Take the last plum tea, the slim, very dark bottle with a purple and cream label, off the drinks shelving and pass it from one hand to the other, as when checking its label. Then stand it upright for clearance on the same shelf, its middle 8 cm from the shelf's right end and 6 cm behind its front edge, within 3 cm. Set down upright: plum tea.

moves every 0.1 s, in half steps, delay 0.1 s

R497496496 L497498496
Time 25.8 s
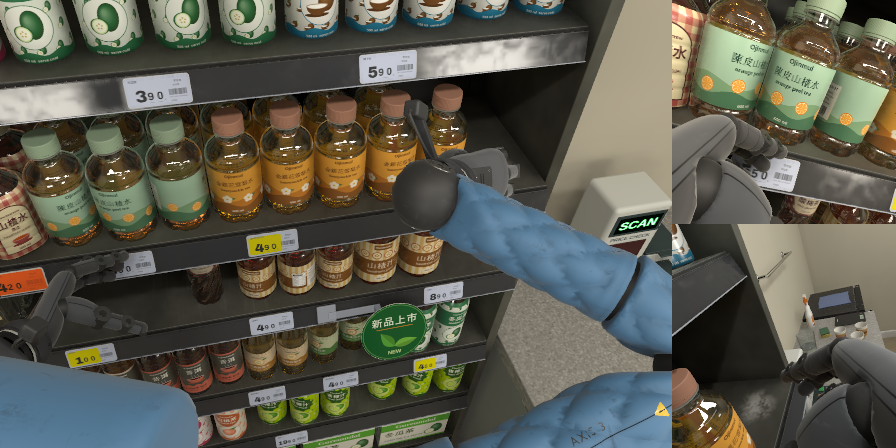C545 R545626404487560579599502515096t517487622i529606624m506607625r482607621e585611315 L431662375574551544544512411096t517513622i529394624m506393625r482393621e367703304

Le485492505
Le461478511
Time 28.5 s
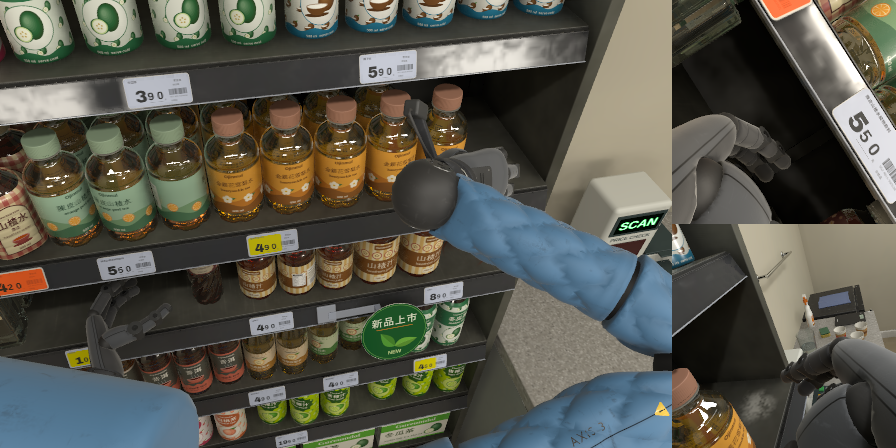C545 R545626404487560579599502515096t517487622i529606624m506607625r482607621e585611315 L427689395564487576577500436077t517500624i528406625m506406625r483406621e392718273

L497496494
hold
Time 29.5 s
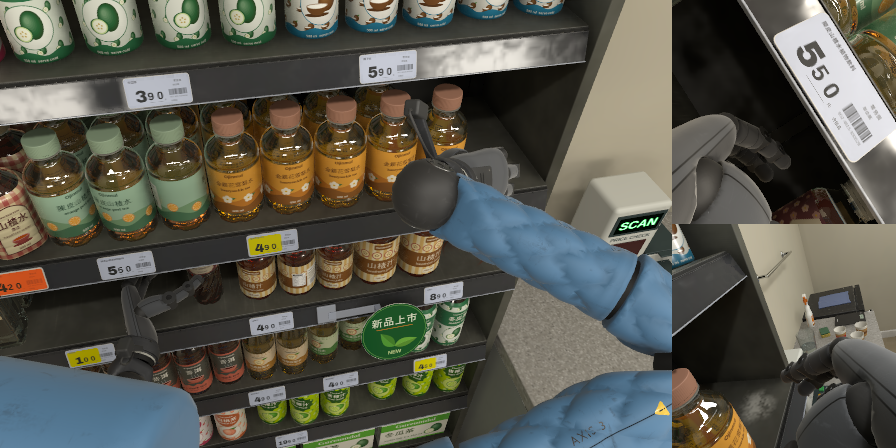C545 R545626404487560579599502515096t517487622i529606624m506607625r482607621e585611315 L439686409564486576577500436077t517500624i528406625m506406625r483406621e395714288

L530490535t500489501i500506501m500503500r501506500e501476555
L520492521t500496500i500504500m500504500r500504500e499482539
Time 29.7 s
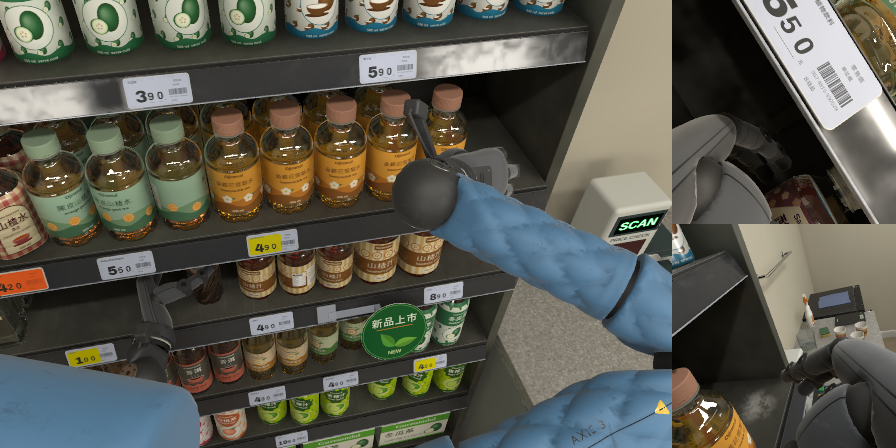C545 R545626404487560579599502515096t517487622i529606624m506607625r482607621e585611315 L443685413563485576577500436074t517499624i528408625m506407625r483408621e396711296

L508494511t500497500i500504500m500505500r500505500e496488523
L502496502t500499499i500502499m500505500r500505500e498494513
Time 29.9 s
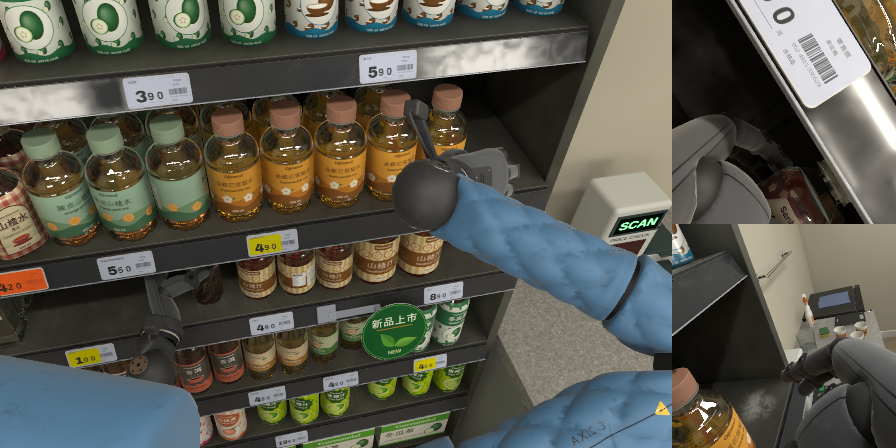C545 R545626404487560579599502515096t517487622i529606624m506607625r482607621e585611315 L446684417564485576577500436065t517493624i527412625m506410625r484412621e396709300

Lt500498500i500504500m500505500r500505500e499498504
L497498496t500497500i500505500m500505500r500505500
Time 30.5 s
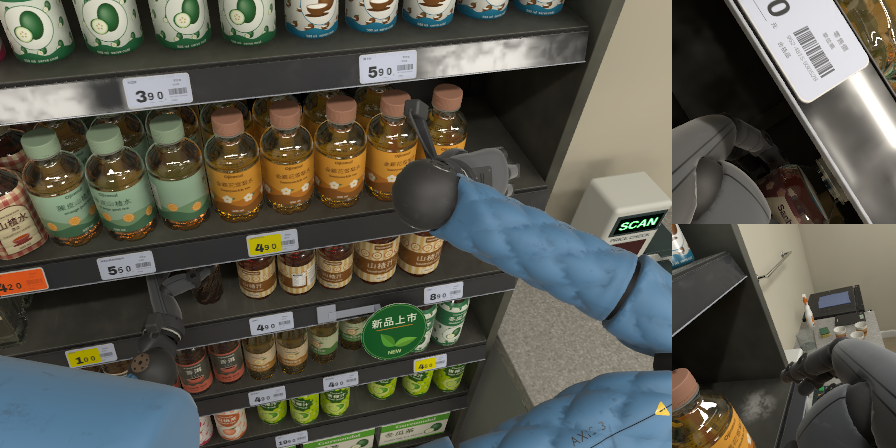C545 R545626404487560579599502515096t517487622i529606624m506607625r482607621e585611315 L446684417564486576577500436054t517489624i527419625m506419625r485421621e395708301

Lt500501500i500500499m500505500r500501500
Li500499500m500505500r500499500
Lt500494500i500503500m500501500r500501500
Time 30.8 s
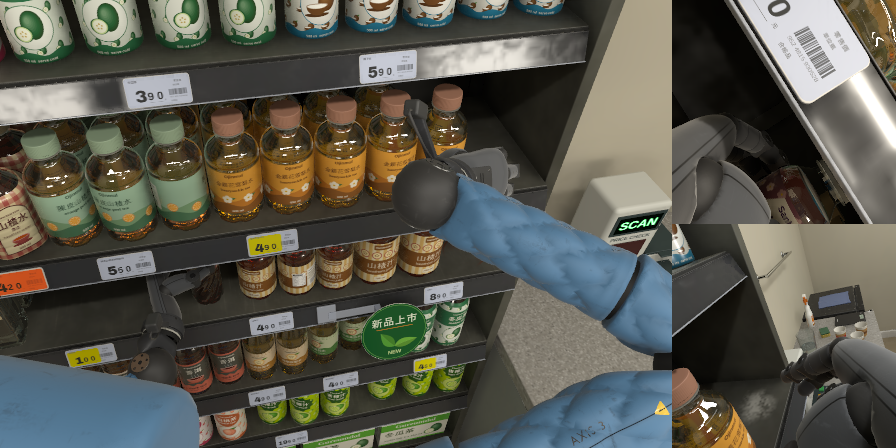C545 R545626404487560579599502515096t517487622i529606624m506607625r482607621e585611315 L446684417564486576577500436051t517489624i527421625m506422625r485422621e395708302

Lt501481498i499510499m500503499r500502500
Lt502471495i499515498m500506498r500504499
L499494496t502472495i499515498m500508498r500504499
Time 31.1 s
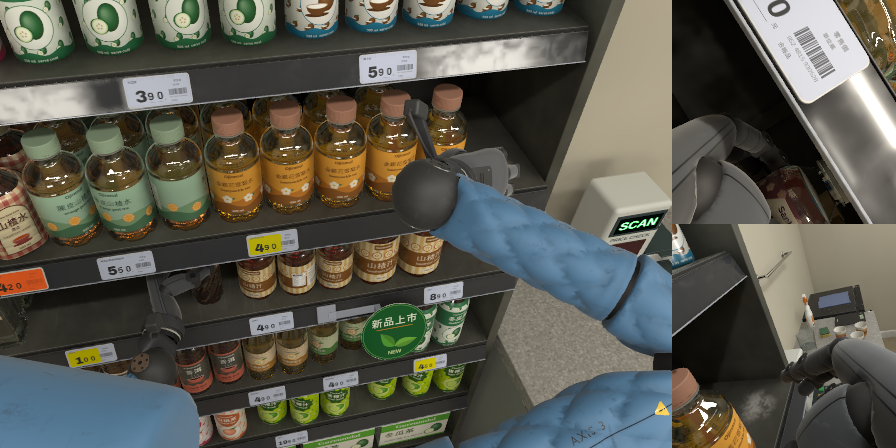C545 R545626404487560579599502515096t517487622i529606624m506607625r482607621e585611315 L446684417564486576577501436050t517488624i526421625m506422625r485422621e395708301

L497490496t502471494i499517497m500510498r500505499e490494510
L497488496e482492515
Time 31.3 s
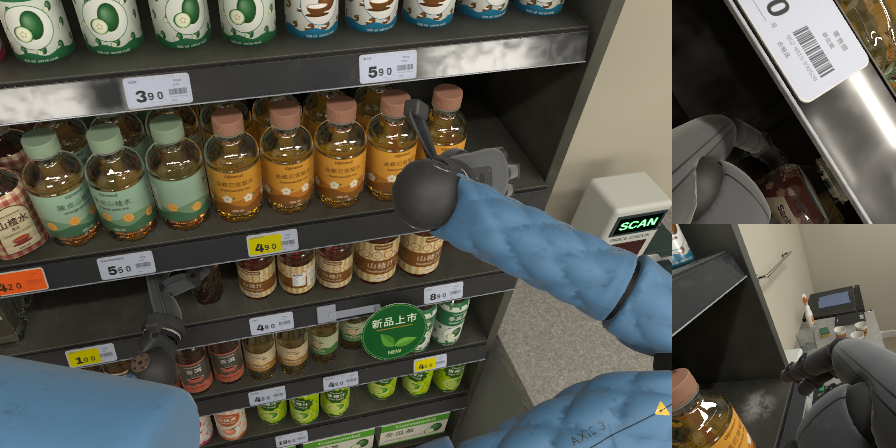C545 R545626404487560579599502515096t517487622i529606624m506607625r482607621e585611315 L446684417564486576577500436047t517486624i526422624m506423625r485422621e395708301

L497486496e486492515
Le493496509
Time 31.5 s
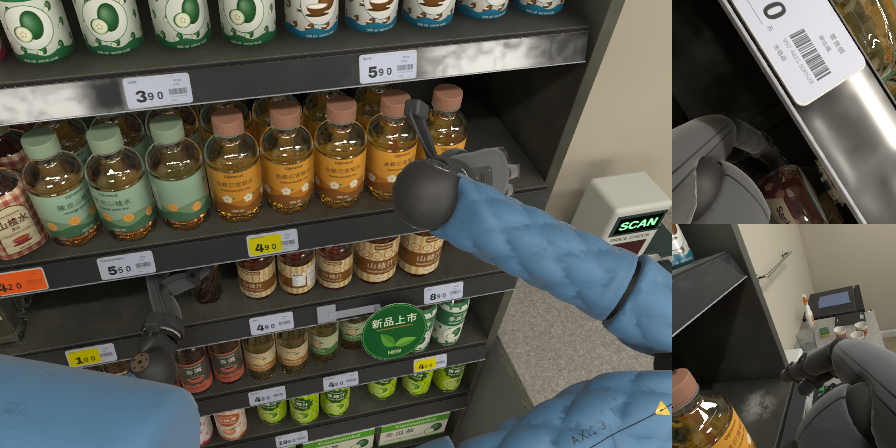C545 R545626404486560579599502515096t517487622i529606624m506607625r482607621e585611315 L446684417564486576577500436047t516486624i526423624m506423625r485423621e393708303

hold
L500494498t504471493i499516497m500510497
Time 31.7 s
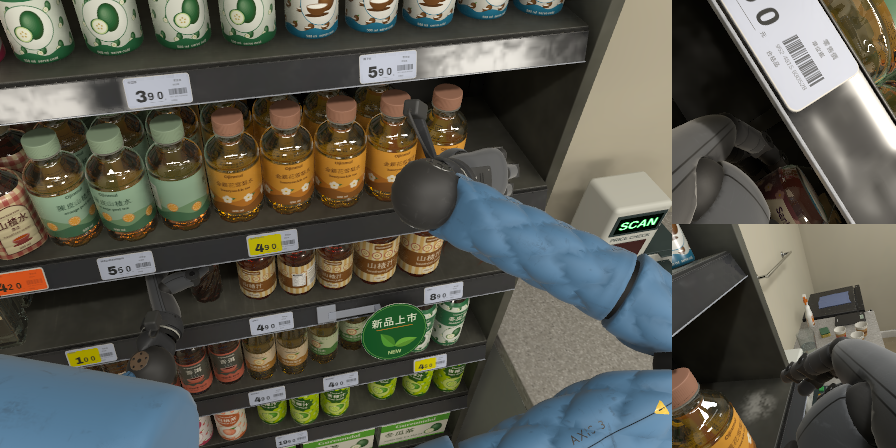C545 R545626404487560579599502515096t517487622i529606624m506607625r482607621e585611315 L446683417564486576577500436044t516485624i526424624m506424624r485423621e392707304

hold
hold
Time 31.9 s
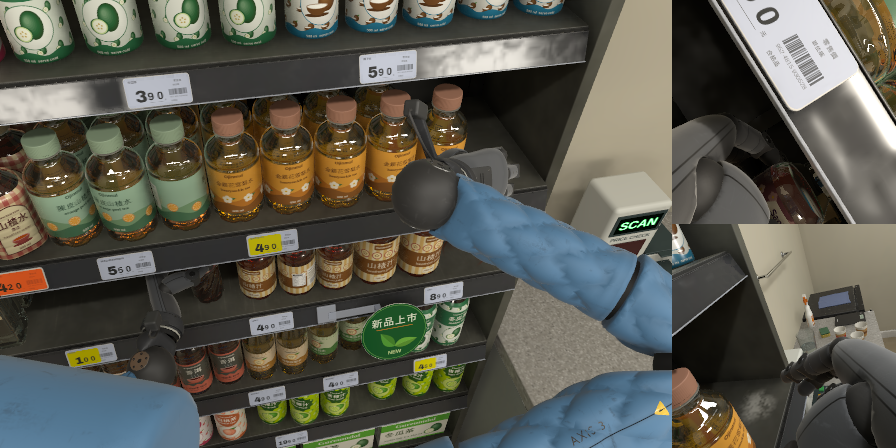C545 R545626404487560579599502515096t517487622i529606624m506607625r482607621e585611315 L446683417564486576577500436044t516485623i526424624m506424624r485423621e392707304

L497496496
hold
L495496495
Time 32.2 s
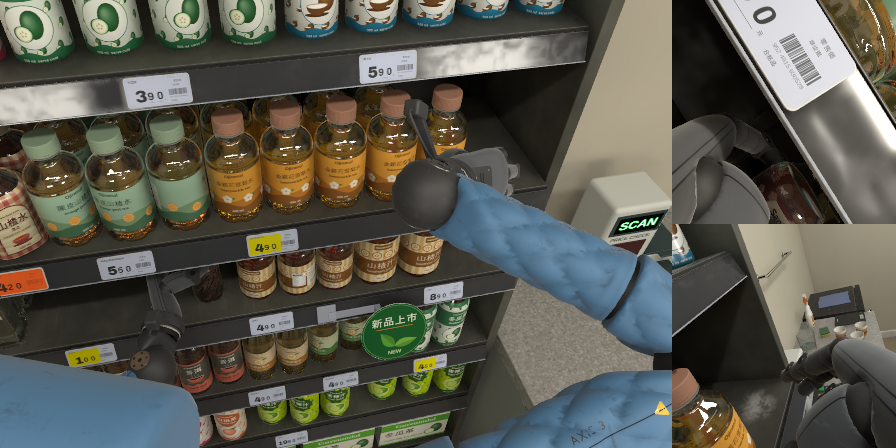C545 R545626404486560579599502515096t517487622i529606624m506607625r482607621e585611315 L446683417564485576577500436044t516484623i526424624m506424624r485423621e392707304

hold
hold
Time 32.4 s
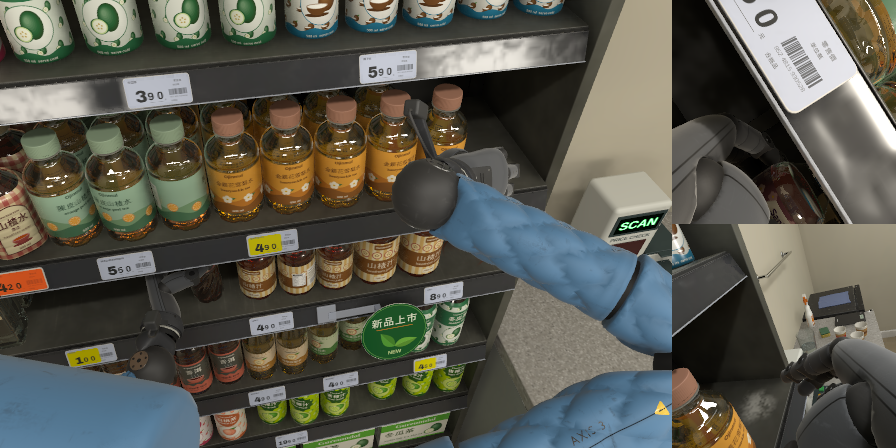C545 R545626404487560579599502515096t517487622i529606624m506607625r482607621e585611315 L445683417564486576577500436044t516484623i526424624m506424624r485423621e392707304

Lt505472494m500510498
hold
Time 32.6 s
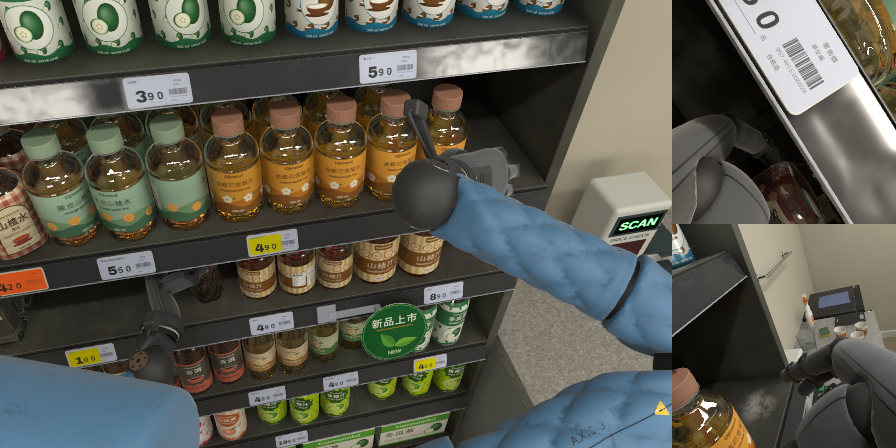C545 R545626404487560579599502515096t517487622i529606624m506607625r482607621e585611315 L445683417564486576577500436044t516484623i526424624m506424624r485423621e392707303

L500496498498500500500
L502494498e494494511
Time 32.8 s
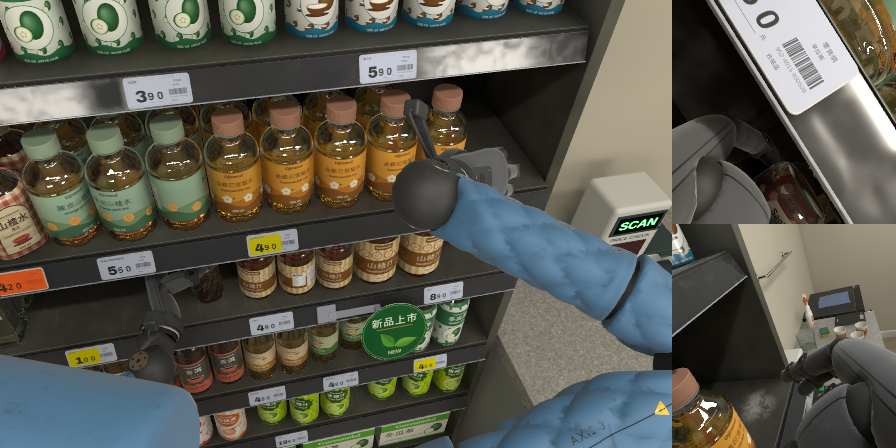C545 R545626404487560579599502515096t517487622i529606624m506607625r482607621e585611315 L445683417564486576577500436044t517485624i526424624m506424625r485424621e392707303

R499504494502498500500t500505501i499495501m500495500r500495500 L504490497496500503500e487490517
R501516494502492502500t500511502i499489501m500489500r501489500 L504490497492500503500e487488518
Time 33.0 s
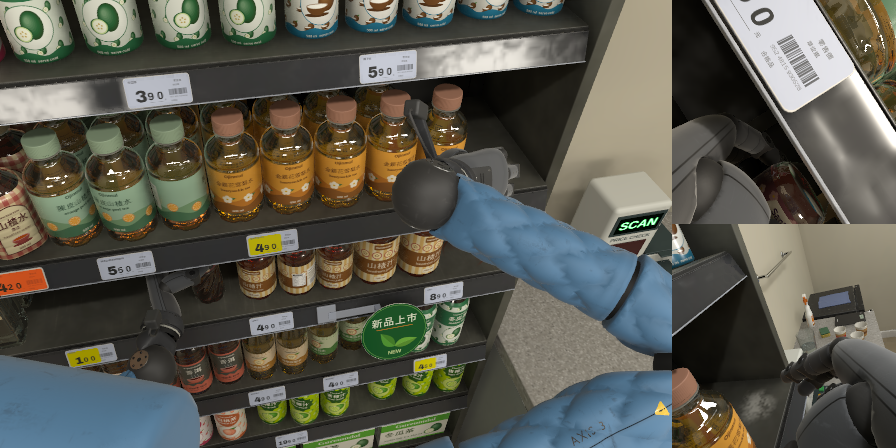C545 R545626404486560579599502515096t517487622i529606624m506607625r482607621e585611315 L446683417564487576577500436044t517485624i526424624m506424625r485424621e391707304

R505528493505488503500t500504501i500498501m500498500r501494500 L503492495490500502500e487490517
R507536491505486505500t500517503i499491502m500494500r501493500 L505492491490500502500e486492513
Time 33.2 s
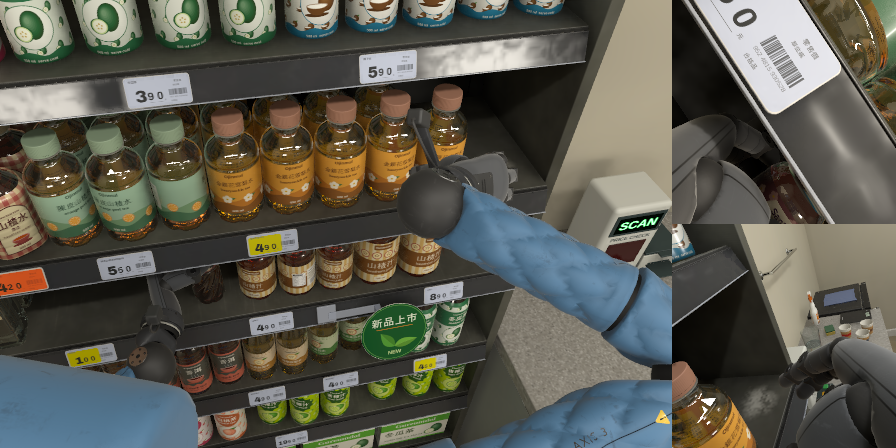C545 R545629404483559579598503519088t517494623i528598625m506600625r483599621e587616315 L446682417564490577577498436044t517485624i526424624m506424625r485424621e390706306

R503538491507486505500t500503500i500497500r500498500 L504494487490500500500e489494508
R497538492507484505500t500508501i500495501m500497500r500497500e489660520 L504492485489500498500
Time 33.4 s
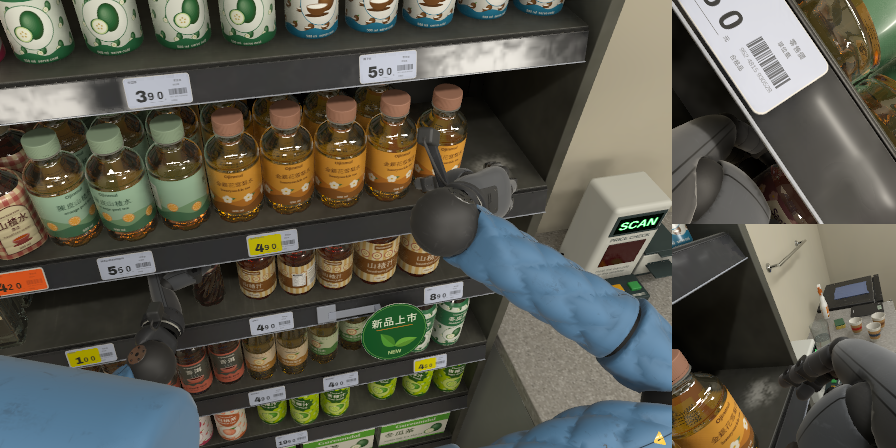C545 R546633403477557579597504525082t517499625i528597626m506600625r483597621e590628315 L447682416564493577577496436044t517485624i526424624m506424625r485424621e388705307

R497544492507482505500t500516500i500493500m500496500e468682516 L501494482487500498500
R501556492507478507500t500497499i500505498m500498500e459672485 L501496480483500497500
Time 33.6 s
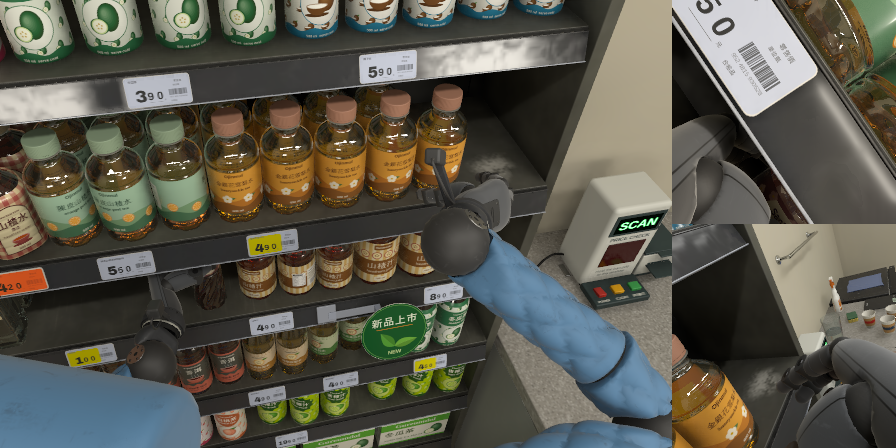C545 R545638403471554579595506532077t517502625i528595626m506597625r483596621e589646317 L448682415563496577577493436044t517485624i526424624m506424625r485424621e388705308

R504568487509478507500i500502499 L502496475481500495500
R501578484512476508500t500493499i501505499m500499500 L505492471479500496500
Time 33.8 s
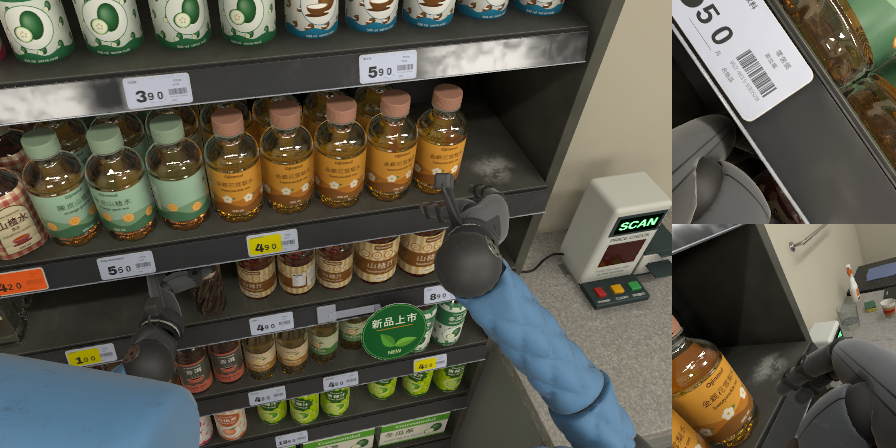C545 R545643403464552577592507538067t517510625i528591626m506595625r483596621e584666316 L448682413563500577577489437044t517485624i526424624m506424625r485424621e387705307

R495588481512472508500t500495499i500499499 L507494468477500494500
R486596478510472508500 L505496469477500494500e505498505
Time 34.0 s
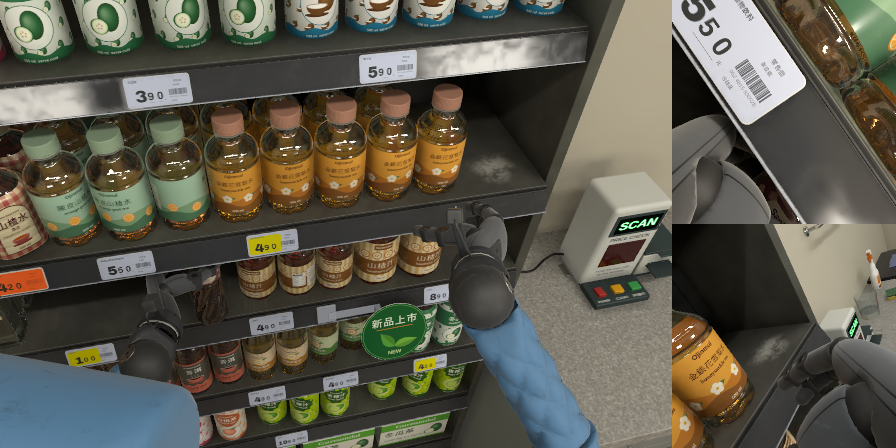C545 R545654401453547575587508549078t517501624i528596625m506595625r483596621e579681308 L449682410563506577577480439044t517485624i526424624m506424625r485424621e388705307

R478596477510472508500 L503498471477502494500e495490515
R469592475512472508500 L504504477477502494500e489486518
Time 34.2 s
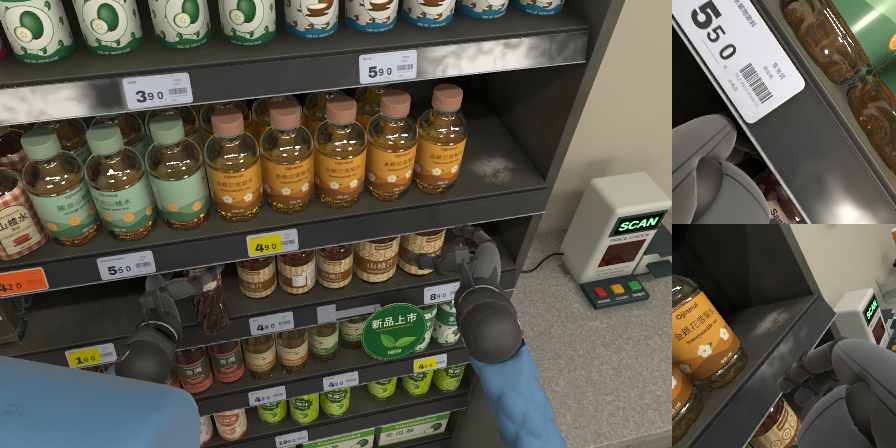C545 R543665398444543571580509559078t517500624i528594625m506595625r483596621e572692296 L450682406564512576576473441044t517485624i526424624m506424625r485424621e388705307

R459586473512472510500 L502514479479500496500e496492511
R450578468510472510500 L504528475485500496500e501506492
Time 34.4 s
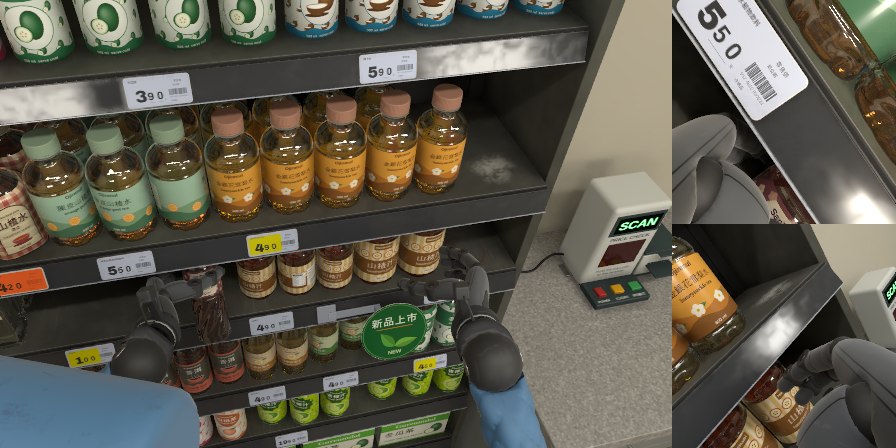C545 R539676396435538566573508568079t517499624i528594624m506595625r483596621e566698285 L450684404564517575575466443044t517485624i526424624m506424625r485424621e387704309

R443572465510474508500 L505536471491500497500e503514479
R433562465510474508500 L507530460e501518471
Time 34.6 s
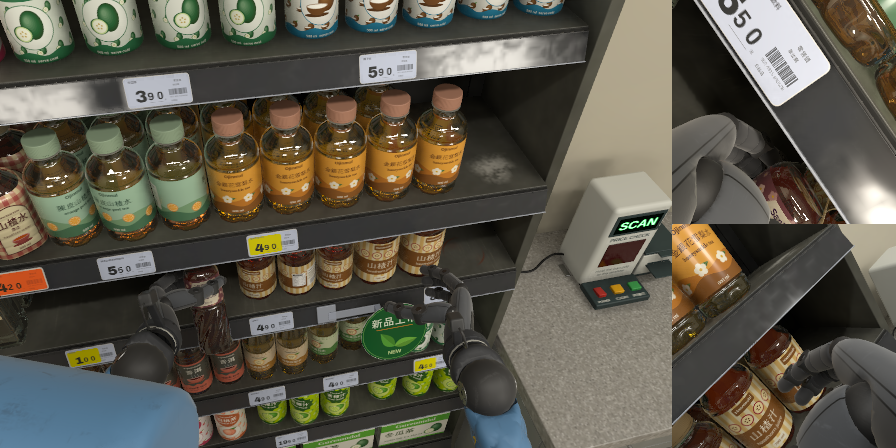C545 R533684392427533560565508575079t517499624i528594624m506595625r483596621e563699276 L451688402565520574574463445044t517485624i526424624m506424625r485424621e387704308

R425554464510474508500 L510518450502500500500e498520468
R419546463509476507500 L511512445506502501500e494520465
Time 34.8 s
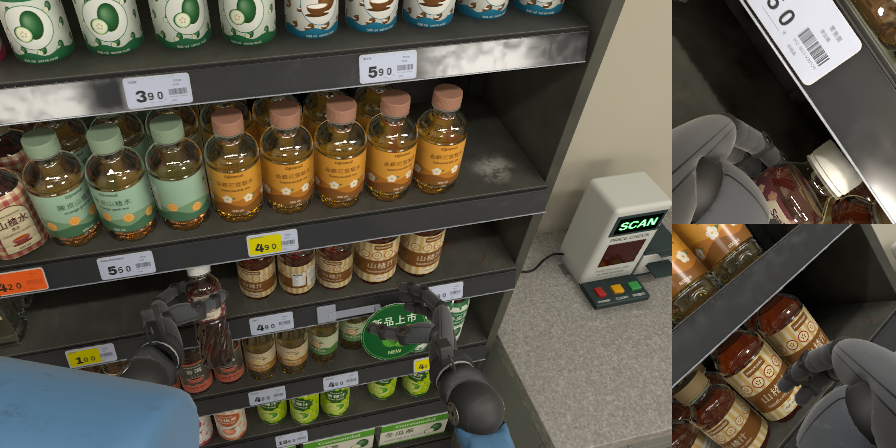C545 R525691388420528553557507582079t517499624i528594624m506595625r483596621e561698270 L452691397565520574574462445044t517485624i526424624m506424625r485424621e387707304

R414536462507478507500 L509508448509506503500
R408526463507478507500 L507510456516512501500e480520455
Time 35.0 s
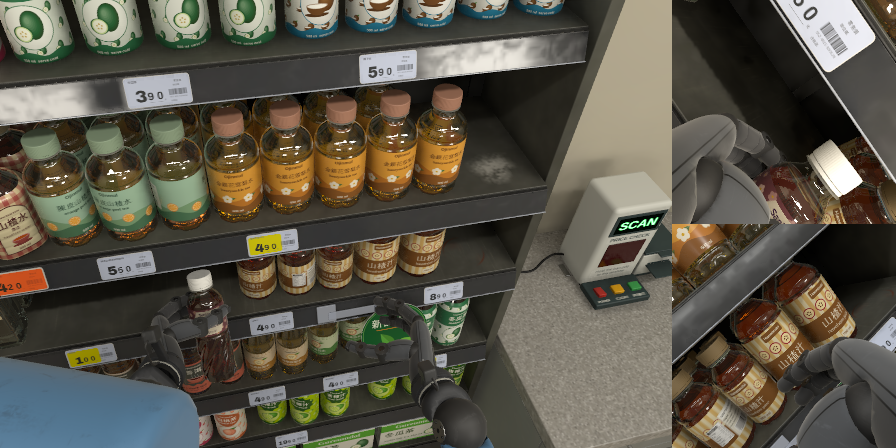C545 R516696384415524547550505587079t517499624i528594624m506595625r483596621e561697266 L453693391565518573574464443044t517485624i526424624m506424625r485424621e386709300

R406518461507480507500 L506514462522516500500
R404510462507482505500 L502514465524518500500
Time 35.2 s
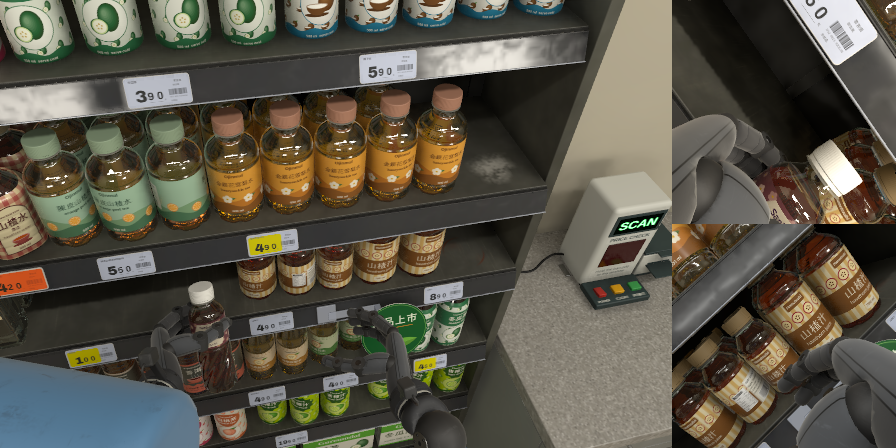C545 R506699380411521541542504591079t517499624i528594624m506595625r483596621e561697265 L454694387569514571571469437044t517485624i526424624m506424625r485424621e384711295

R404502464507482505500 L502508467529522501500
R407500465505482503500 L503498469529522501500
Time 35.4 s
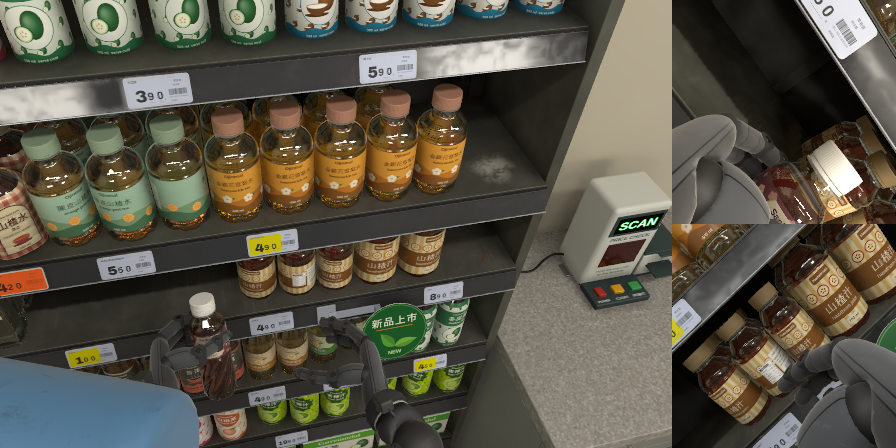C545 R495700376408518535536502593079t517499624i528594624m506595625r483596621e558699265 L455696383574507567566476429044t517485624i526424624m506424625r485424621e380713291

R415496468505486503500 L503484471527522501500e471502471
R437494474505490503500 L502464475527520501500e485504470
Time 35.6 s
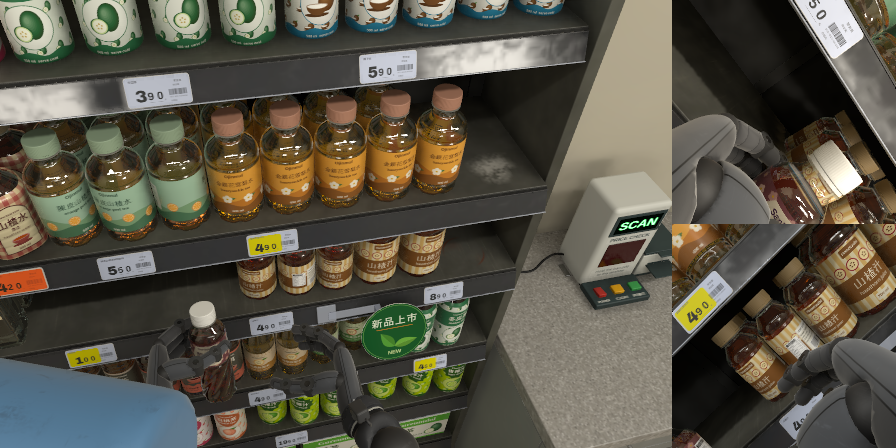C545 R484700373406516530530501595079t517499624i528594624m506595625r483596621e555701265 L456695380580500561560485421044t517485624i526424624m506424625r485424621e375713287

R458496483502492502500 L499452482524518500500e494506477
R480498491 L498454488518514501500e498504486
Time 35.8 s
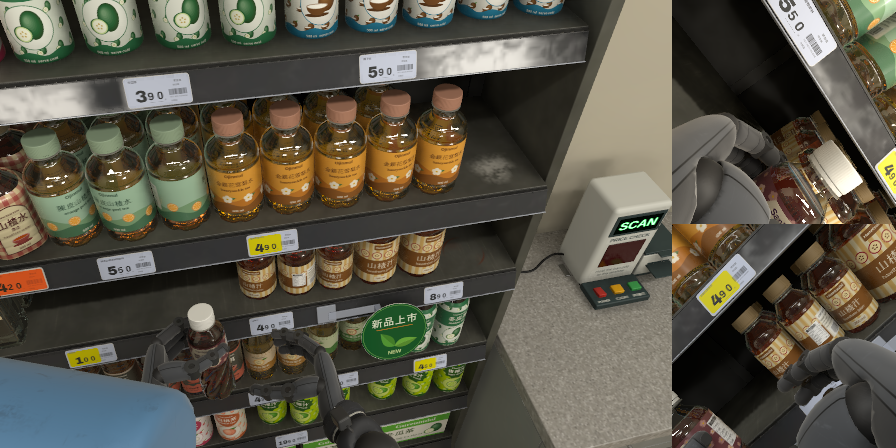C545 R478700370405514527527500596079t517499624i528594624m506595625r483596621e552703265 L456691377584495554554494416044t517485624i526424624m506424625r485424621e373713284

L497466494512510500500
L497480496
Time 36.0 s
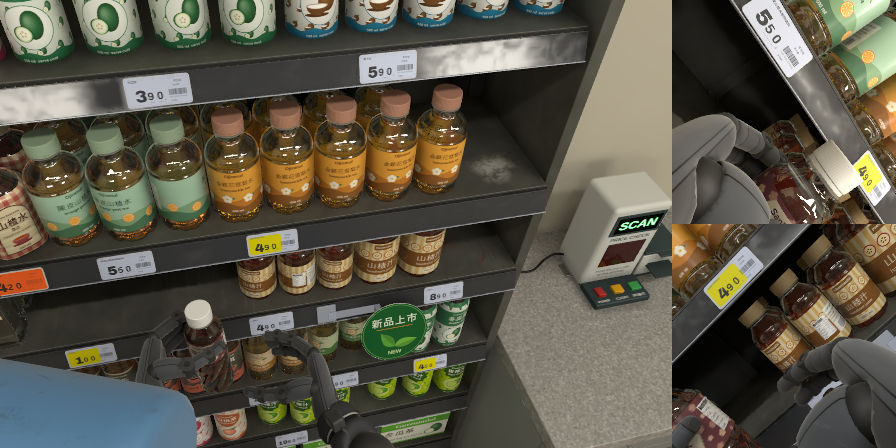C545 R477700370404514526526500597079t517499624i528594624m506595625r483596621e550704265 L456686376587492549550499413044t517485624i526424624m506424625r485424621e373714282

L499492496502500500500
hold
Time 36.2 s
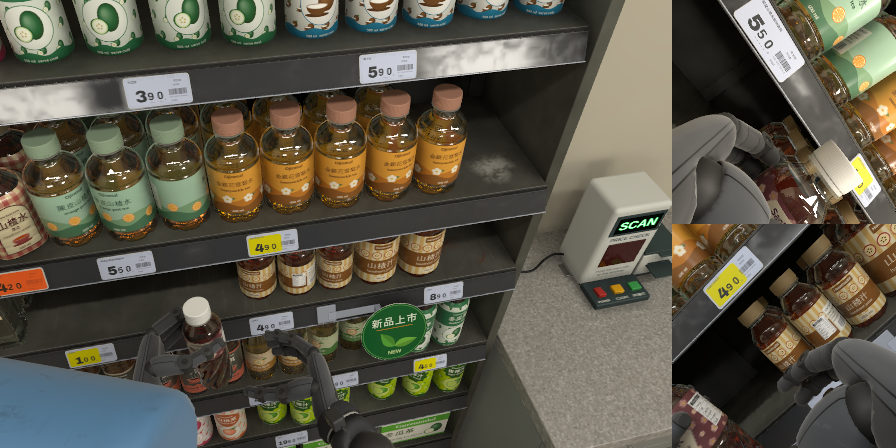C545 R477700370404514526526500597079t517499624i528594624m506595625r483596621e551704266 L456685376587491548548500412044t517485624i526424624m506424625r485424621e372714283

hold
hold
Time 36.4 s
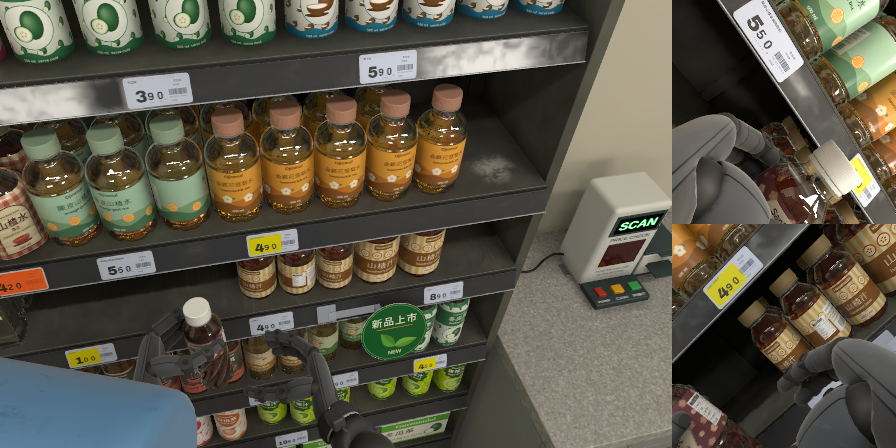C545 R477700370404514526526500597079t517499624i528594624m506595625r483596621e551704266 L456685376587491548549500413044t517485624i526424624m506424625r485424621e373714282

hold
R499496496
R499496494 L500498500
hold
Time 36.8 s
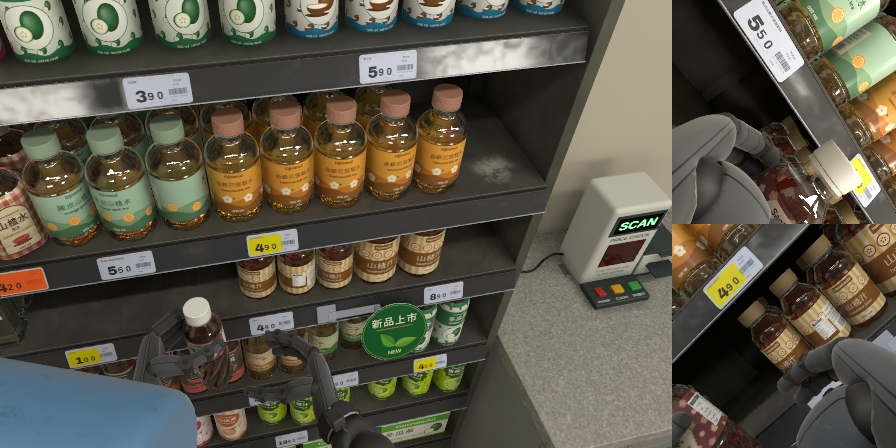C545 R477700370404514526526500597079t517499624i528594624m506595625r483596621e551704265 L456685376587490548549500413044t517485624i526424624m506424625r485424621e373714282

hold
L499494496
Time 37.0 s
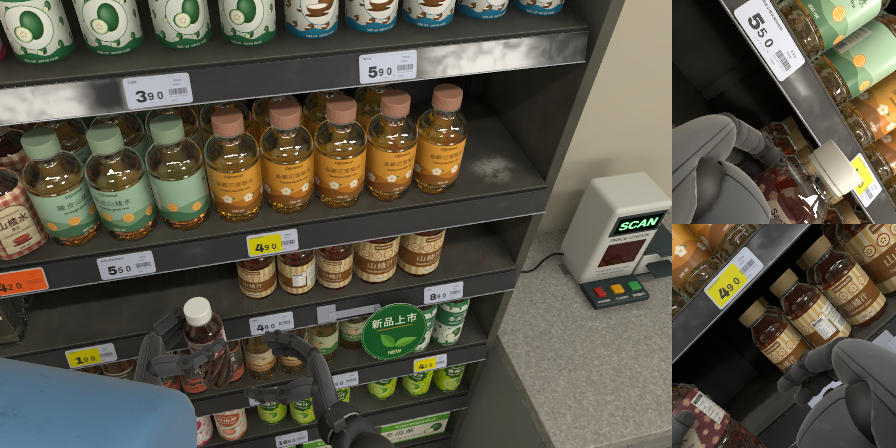C545 R477700370404514526526500597079t517499624i528594624m506595625r483596621e551704265 L456685377587491548549500413044t517485624i526424624m506424625r485424621e373714282

hold
R492498499
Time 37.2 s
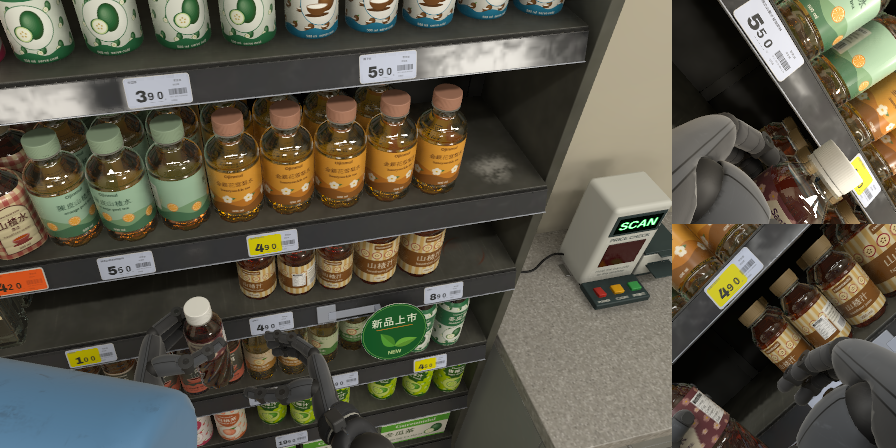C545 R477700370404514526526500597079t517499624i528594624m506595625r483596621e551704265 L456685376587490548549500413044t517485624i526424624m506424625r485424621e373714282

R482500501
R466502506
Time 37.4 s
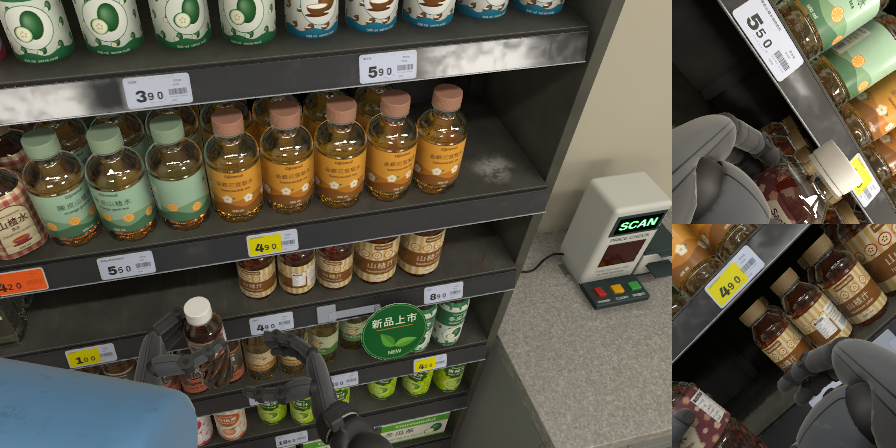C545 R476700370404514526526500597079t517499624i528594624m506595625r483596621e550704265 L456685376587490548549500413044t517485624i526424624m506424625r485424621e373714282

R449504511
R439506513500500502500
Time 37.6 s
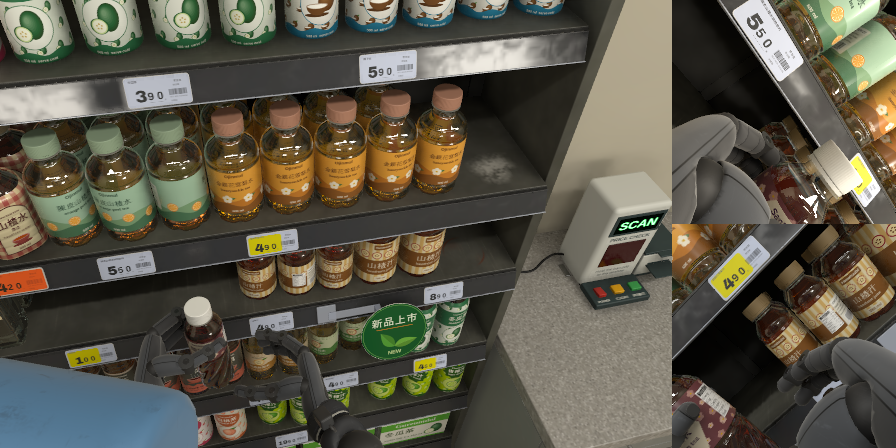C545 R472700371404514526526500597079t517499624i528594624m506595625r483596621e546707266 L456685376587491548549500413044t517485624i526424624m506424625r485424621e373714282

R441506512
R451504509t500501500i500498500r500496500
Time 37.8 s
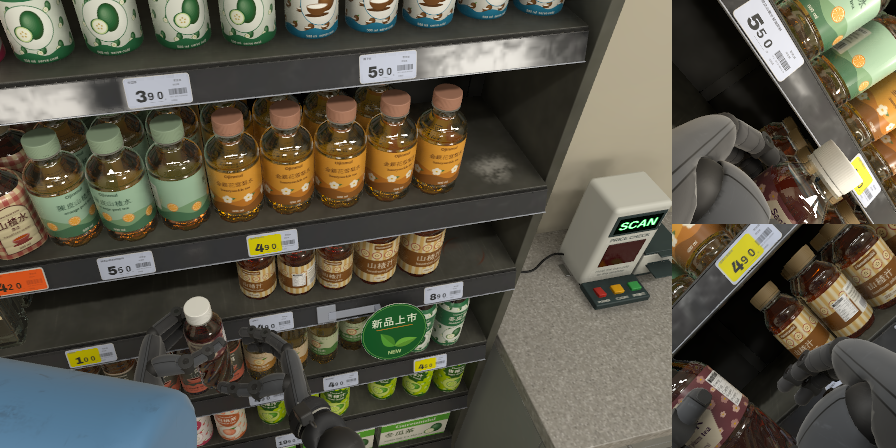C545 R465701373404513526526500597079t517499624i528594624m506595625r483596621e538711268 L456685377587490548549500413044t517485624i526424624m506424625r485424621e373714282

R463502506t500507501i500495501m500498500
R472500505t500503500i500497500r500499500
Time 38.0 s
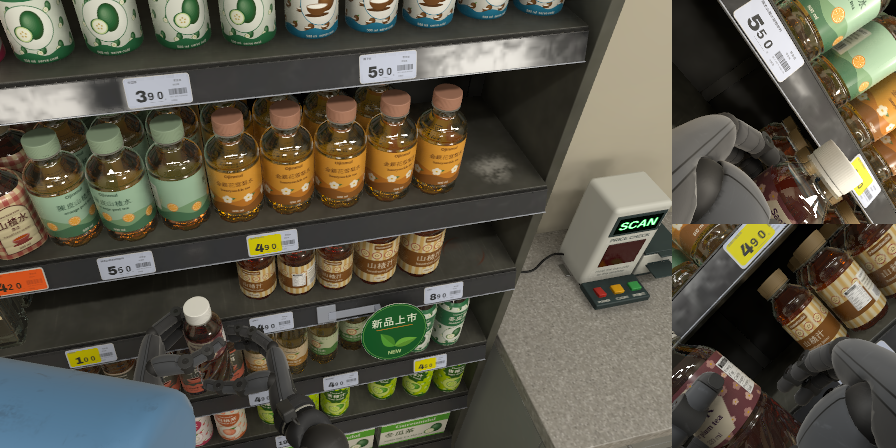C545 R460702374404513526526500597079t517499624i528594624m506595625r483595621e532713269 L456685377587490548549500413044t517485624i526424624m506424625r485424621e373714282

R482500501t500505500i499494500m500495500r500495500
R492498499m500495500
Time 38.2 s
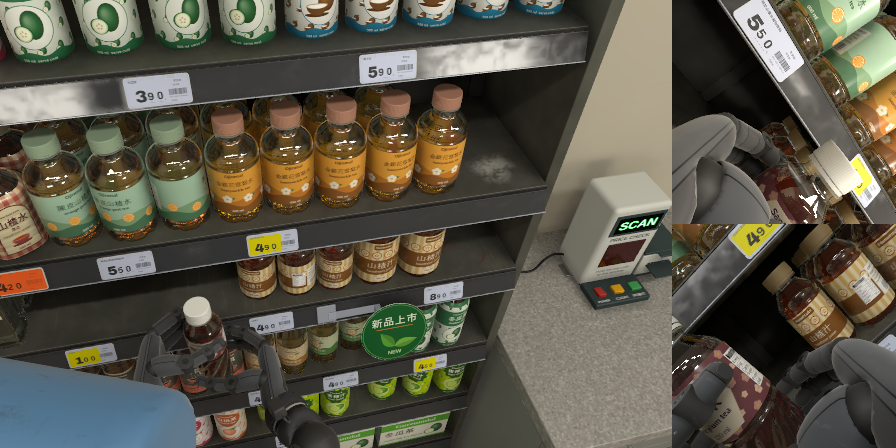C545 R457702375404513526526500597072t517503624i528590625m506593625r483593621e528714270 L456685376587490548549500413044t517485624i526424624m506424625r485424621e373714282

Rt500504500i500495500m500495500
Rt500504500i499494500m500495500r500495500
